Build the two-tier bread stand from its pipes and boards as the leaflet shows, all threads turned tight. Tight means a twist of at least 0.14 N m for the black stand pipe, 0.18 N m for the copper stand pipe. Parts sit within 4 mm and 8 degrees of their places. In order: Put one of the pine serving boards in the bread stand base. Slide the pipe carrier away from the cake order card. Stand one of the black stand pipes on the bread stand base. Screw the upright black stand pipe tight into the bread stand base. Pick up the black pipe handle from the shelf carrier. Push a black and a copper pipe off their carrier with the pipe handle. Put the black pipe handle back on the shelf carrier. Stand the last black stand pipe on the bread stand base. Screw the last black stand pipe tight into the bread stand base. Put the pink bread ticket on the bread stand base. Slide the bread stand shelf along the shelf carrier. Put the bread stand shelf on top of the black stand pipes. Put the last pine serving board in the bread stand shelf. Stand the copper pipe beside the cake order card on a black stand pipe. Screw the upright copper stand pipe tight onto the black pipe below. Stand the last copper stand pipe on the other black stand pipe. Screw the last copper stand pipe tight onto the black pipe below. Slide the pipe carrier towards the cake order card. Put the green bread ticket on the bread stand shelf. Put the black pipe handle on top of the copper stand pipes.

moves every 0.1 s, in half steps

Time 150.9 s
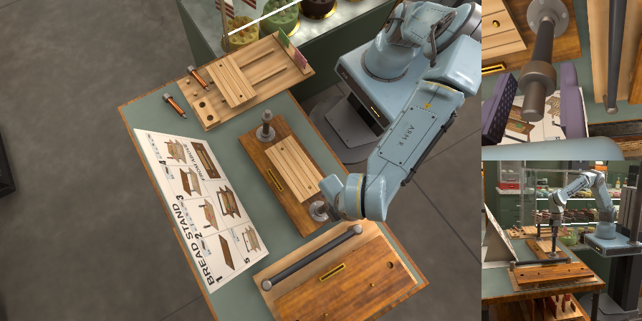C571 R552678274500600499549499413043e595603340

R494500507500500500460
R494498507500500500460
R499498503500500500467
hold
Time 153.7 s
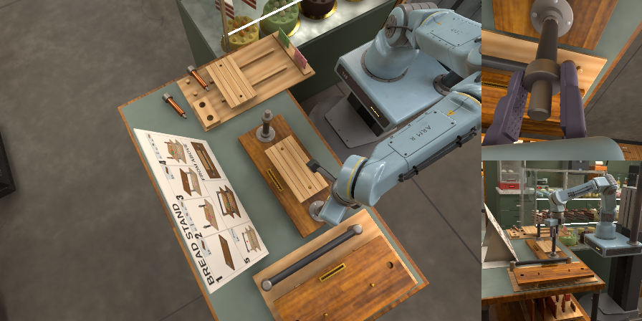C571 R552678281500600499562501579031e615610330

R507500492500594500500e523530479
R507500490500596500500e525540473
R504500489500592500500e516534477
R501500488503592501500e505522487
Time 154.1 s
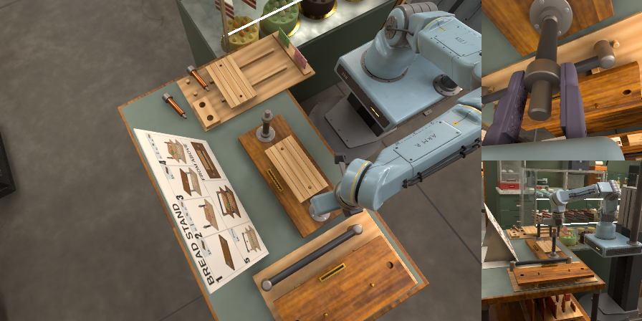C571 R553678279501600498598500521031e620617325

R500500489503584501500e499514492
R499500494500550500500
R499500498500516500500
hold
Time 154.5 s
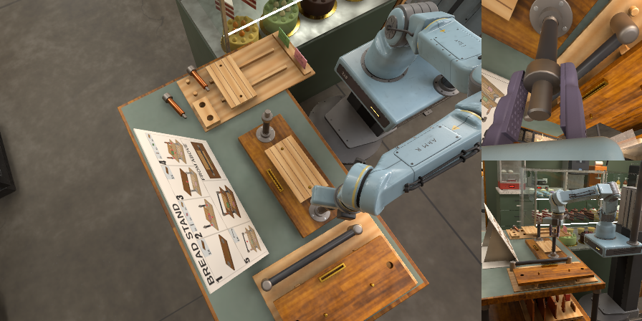C571 R553678277501600499598499481031e619619324

hold
R501500502500500500510
hold
hold
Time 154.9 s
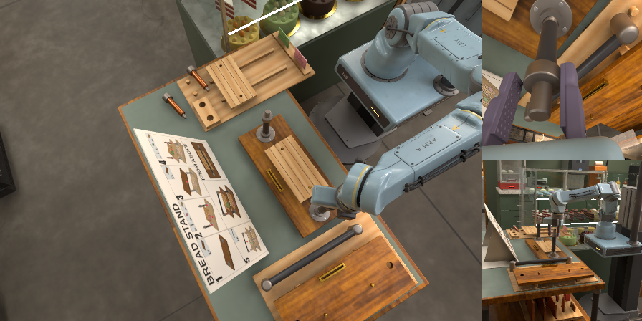C571 R553678278501600499598499481041e619619324

hold
R500500500500490500500
R502500505500458500500
R506500513500426500500
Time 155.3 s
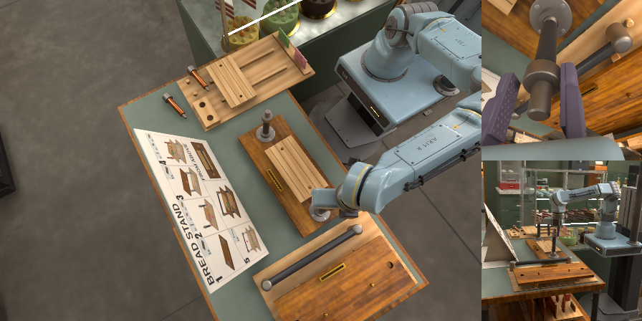C571 R554678279501600499600499502041e620618325

R503500516500412500500e497470519
R498500514500406500500e488464523
R493498514500404500500
R491500513501406502500
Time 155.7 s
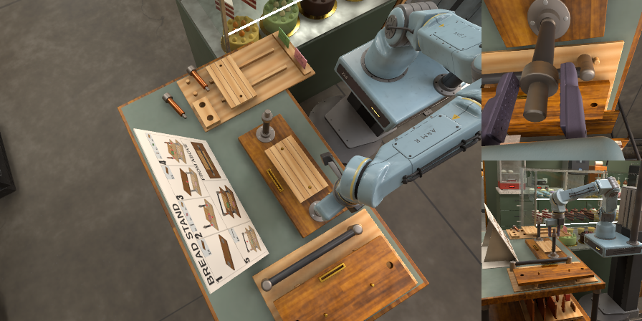C571 R553678282501600499574500567041e618613328

R489500509500404500500
R486500508500404500500
R483500506498402501500
R484500503500400500500
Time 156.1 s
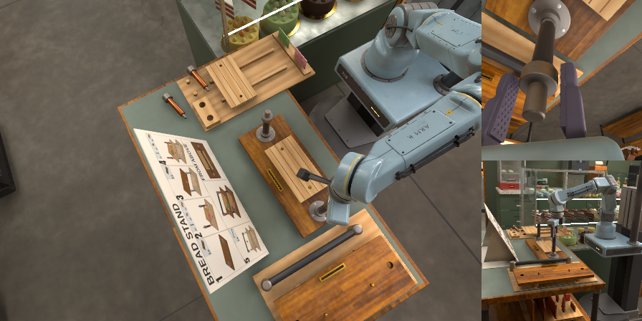C571 R550678283500600499511501599041e615610330

R483500501500400500500
R483500497500398500500
R483498492500396500500
R484500490500396500500e478504501
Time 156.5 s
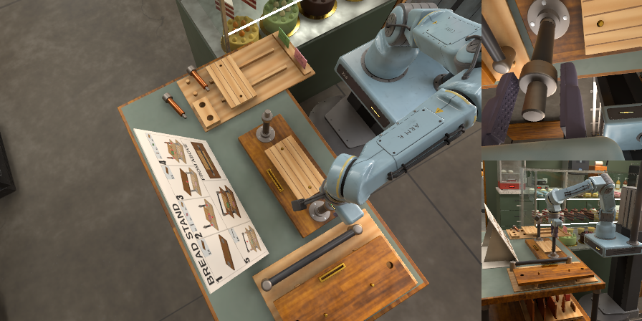C571 R546678282500600499438501579041e609609331

R488500488500396500500
R491502484500392500500
R493500484500392500500
R496500482500394500500
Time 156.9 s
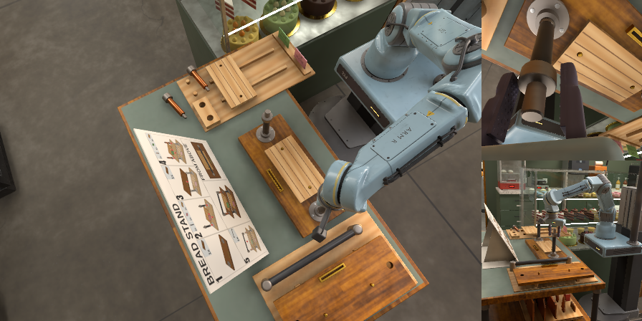C571 R545678279500600499400500509041e605610332

R501500482500392500500
R503500481500390500500
R508500483500392500500
R512500483501392502500
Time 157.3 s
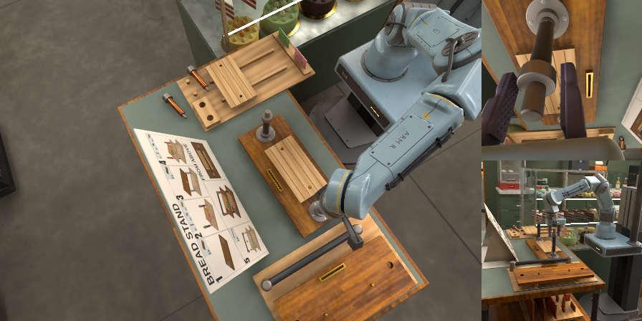C571 R545678275501600499419500441041e601610332

R515500489501394502500
R516498491500390500500
R515498495500394500500
R519500498500396500500
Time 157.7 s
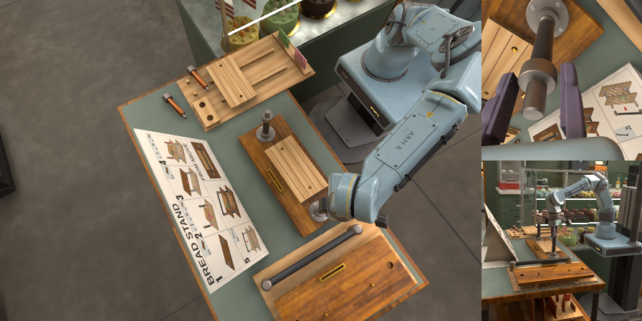C571 R549678273500600498497498400041e600608334

R519502503500396500500
R515500509500396500500
R511500510501412502500
R506500508501448502500
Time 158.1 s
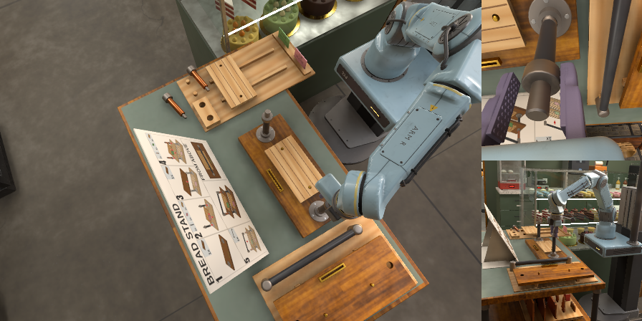C571 R552678275500600499561499421041e599604338

R502500504500482500460
R498500501e505504496
Re505504496
hold
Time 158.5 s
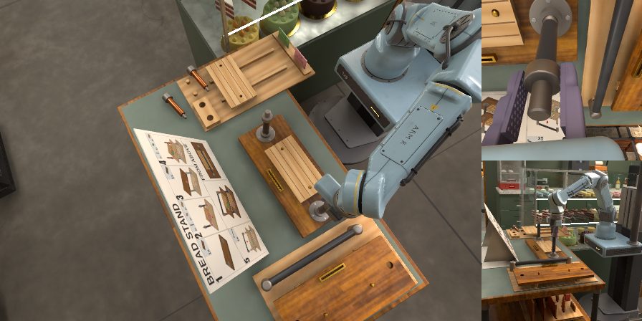C571 R552678275500600498564499423031e599604338

R497500499500514500500
R494500496500552500500
R489500494500588500500
R487500495500600500500
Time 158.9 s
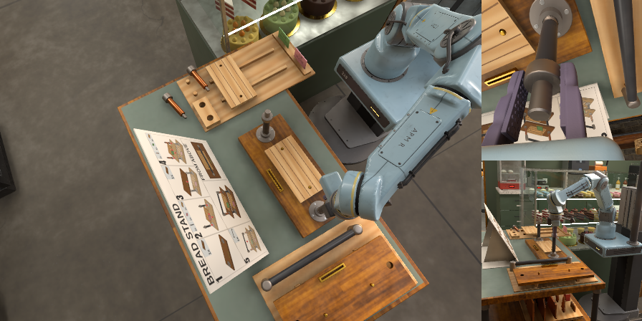C571 R551678274501600499523499403031e600606336

R486500498500604500500
R486500502500604500500
R486500504500604500500
R487500506500606500500
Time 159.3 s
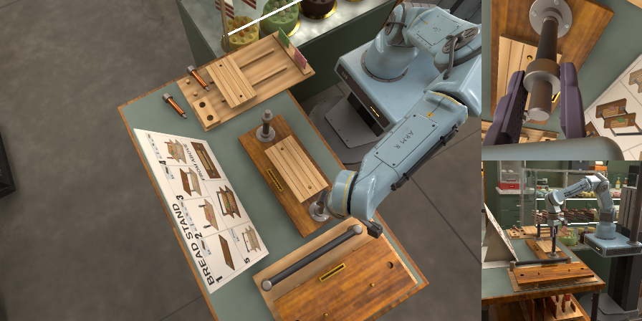C571 R548678275501600499447499415031e601608333

R488500508500608500500
R492500510500606500500
R492500512500606500500
R495500513500608500500
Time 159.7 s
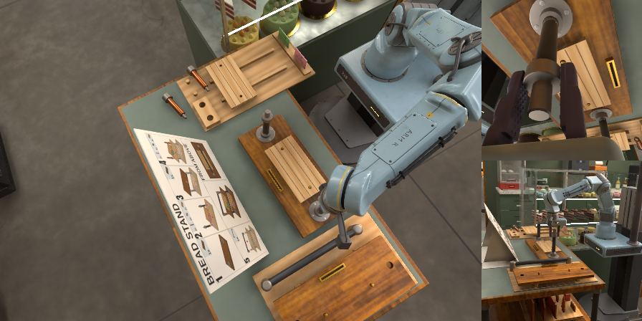C571 R546678277501600499402500479031e603610332

R498500514500610500500
R502500514500610500500
R504500514500610500500
R508500512500608500500
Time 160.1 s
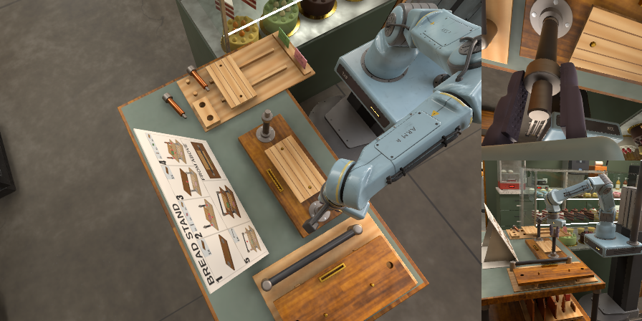C571 R546678280500600499418501557031e607610331

R509500509500608500500e528508489
R510500508500604500500e529512487
R511500506498602501500
R512500503500600500500
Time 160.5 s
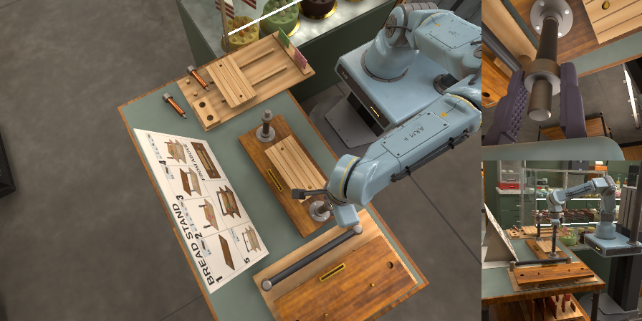C571 R549679282501600499482501598031e613611329

R512500501500600500500
R513500499500598500500
R511500495500596500500
R510500493500596500500
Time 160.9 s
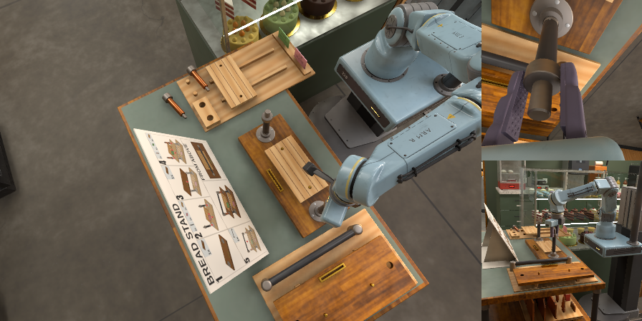C571 R552679281501600499552501585031e616612328

R509500491500598500500
R507500490500598500500
R506500489500594500500
R504500489500594500500
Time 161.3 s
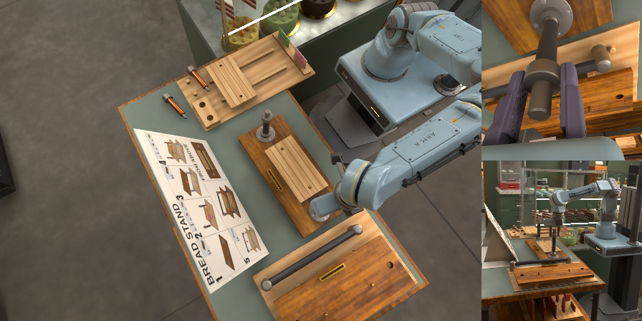C571 R553679279501600499596500529031e618614327

R501500488500594500500e507522486
R500500489500584500500e507524486
R499500494500548500500
R499500498500516500500
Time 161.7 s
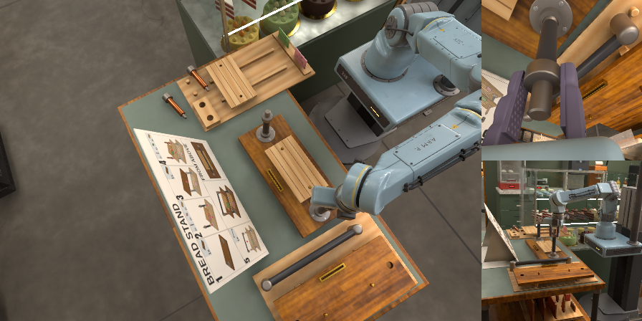C571 R553679277501600498598499482031e619618325

hold
hold
R500500500501500502510
R501500502503494501500
R503500507502460499500
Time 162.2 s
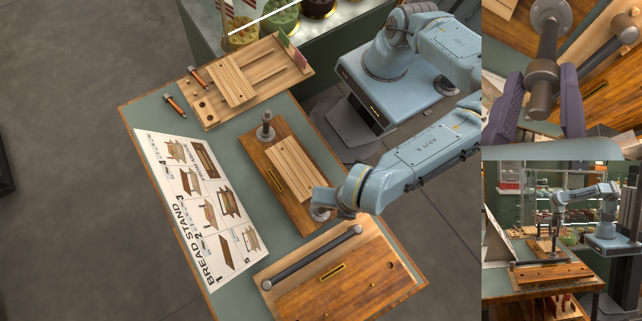C571 R553679278500600499599500483039e619618325

R506500513500424500500e503480512
R504498514500410500500
R499498513500406500500
R493500514500406500500
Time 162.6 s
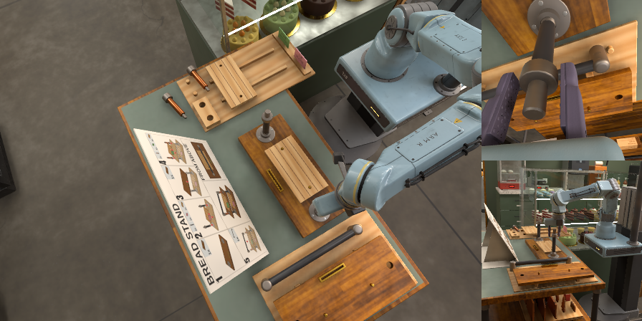C571 R554679280500600499590500544041e619614327

R491500513500406500500
R487500510500406500500
R486502508500406500500
R485500507500404500500e486496504
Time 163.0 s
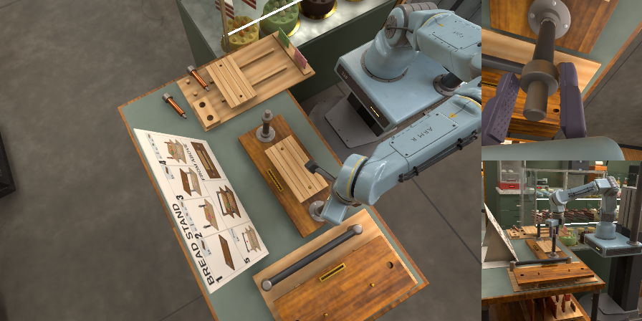C571 R551679283500600499540501592041e616612329

R483500506500400500500e484498503
R482500499500400500500e479496503
R483500497500398500500e476496504
R484500494500398500500e476498504
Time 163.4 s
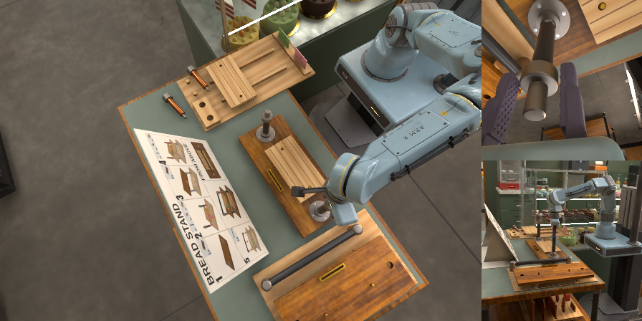C571 R548679283500600499466501594041e612611330

R485500491500394500500e475500503
R487498486500394500500
R491500484502394499500
R493500484502396499500
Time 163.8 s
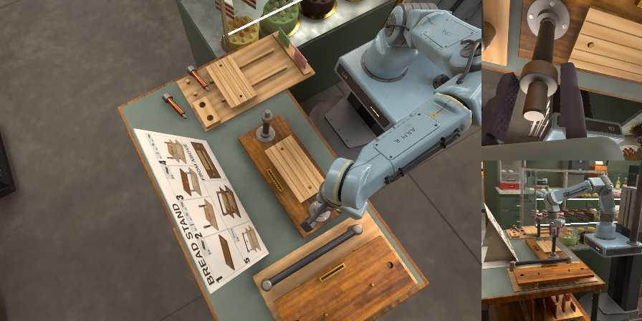C571 R545679280500600499409500541041e607611330

R496500482500394500500
R499500483500392500500
R503500483500394500500
R506500484500394500500
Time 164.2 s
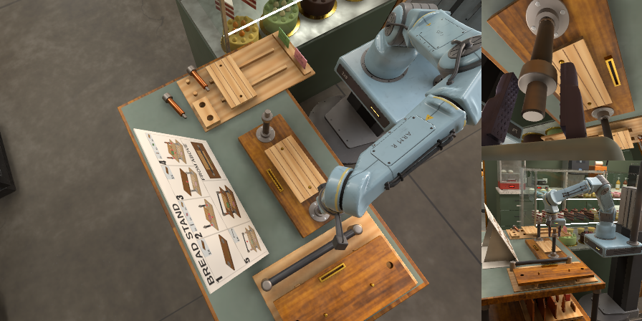C571 R545679276500600499407500463041e603611331

R510500484502394499500
R514500487502394499500
R516500491500394500500
R517500494500394500500
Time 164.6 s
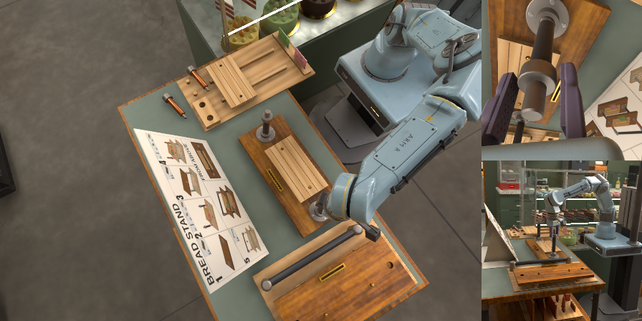C571 R548678274500600499463499407041e601610332

R518500496502394499500e502490505
R518500501502396499500e503488507
R517500503500396500500e501484513
R513500509500398500500
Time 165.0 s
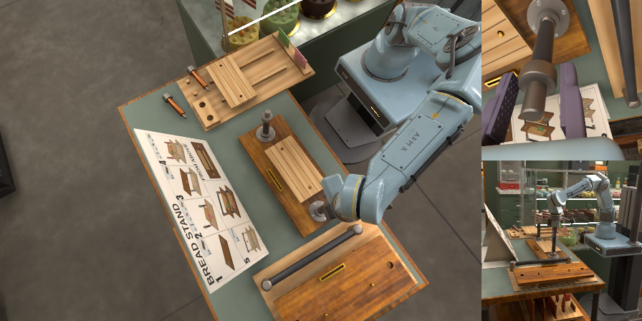C571 R552679274500600499540499408041e602607335

R510500513500406500500
R505500511500440500500
R500500504500480500460
hold
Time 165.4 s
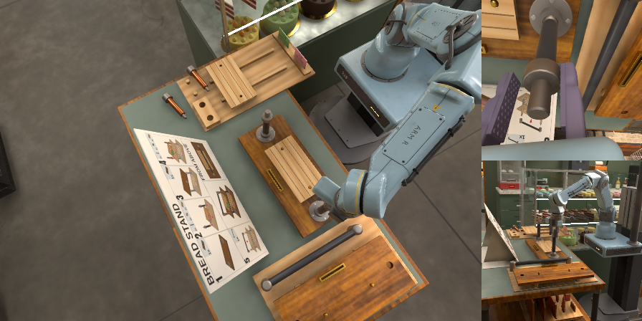C571 R553678275500600499576499435041e601604337

hold
hold
hold
hold
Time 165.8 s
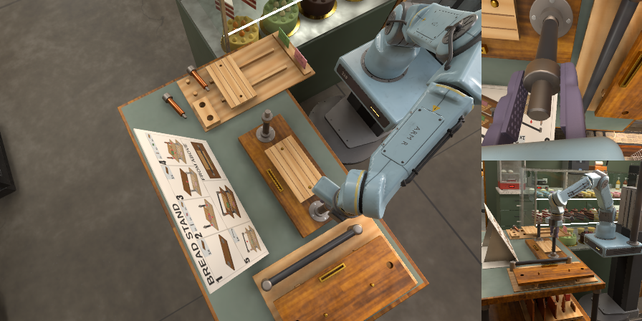C571 R553679275500600499576499435031e601604337

R500500500500506500500
R497500497500542500500
R490500493500582500500
R489500494500598500500
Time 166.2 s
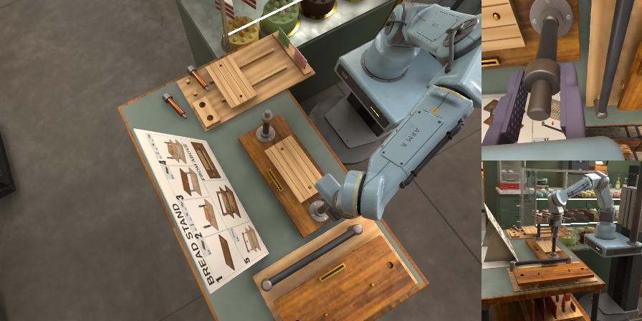C571 R552679275500600499552499414031e601606336

R487500495500600500500
R486500498500602500500
R487500499500606500500
R486498504501608502500
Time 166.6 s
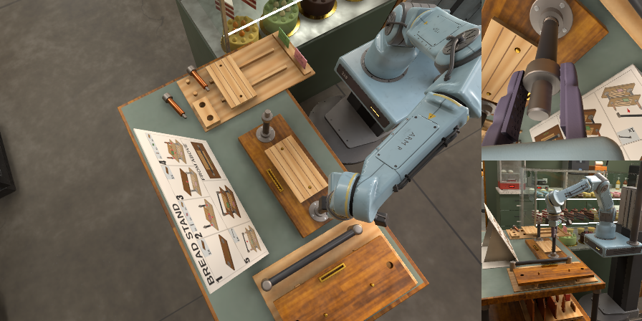C571 R549679274501600499477500403031e602609333

R487498506499606503500
R488498508498608501500
R491500509498608501500
R492500512498608501500
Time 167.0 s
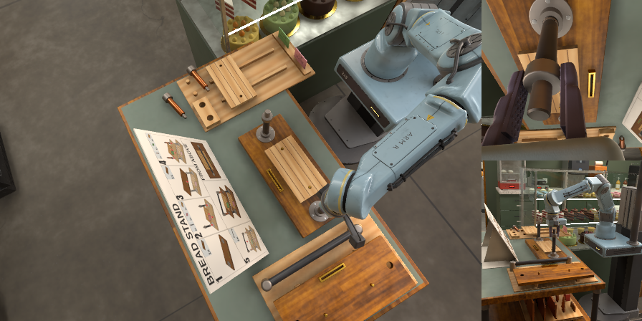C571 R546679276501600500414500448031e603611331

R495500513498608501500
R499500512500608500500
R501500513501606502500
R503500512499606503500
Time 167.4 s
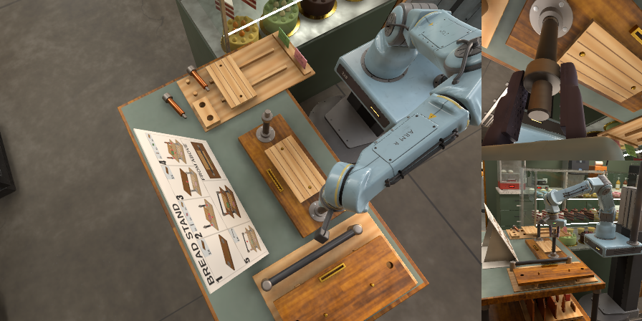C571 R546679279501600500404501527031e606611331

R505500511499606503500e525504493
R509500509501604502500e526508490
R510500507501602502500e525506493
R511500504499602503500e524504494
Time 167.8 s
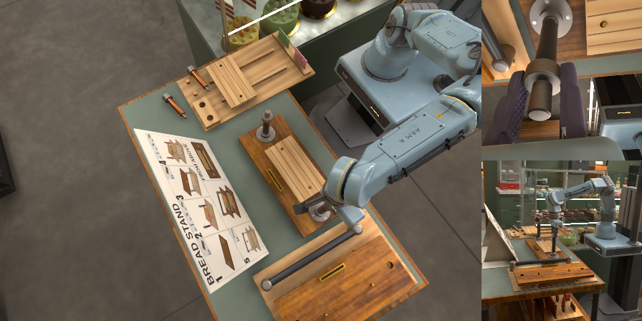C571 R548679282501600499451501587031e611612329

R511500504501602502500e522506495
R512500501500602500500e519506494
R513500499500602500500
R511500495501600502500
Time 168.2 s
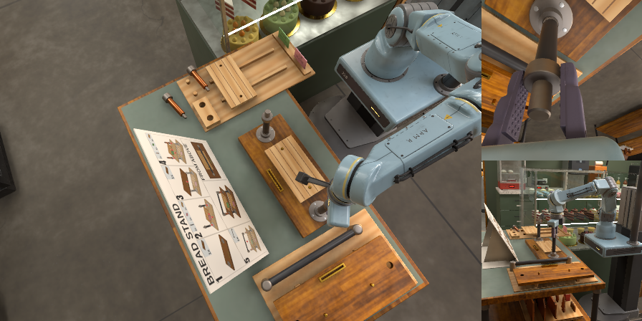C571 R551679282501600499525501597031e616613328

R510500493501596502500
R509500491501598502500
R507500490500596500500
R506500489500596500500
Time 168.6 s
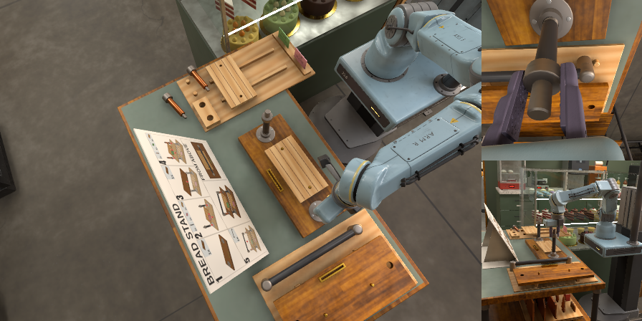C571 R553679280501600499583500556031e618615327

R504500489500594500500
R501500488500594500500e506520489
R500500489501588502500e505522487
R499500494501554502500e504512494
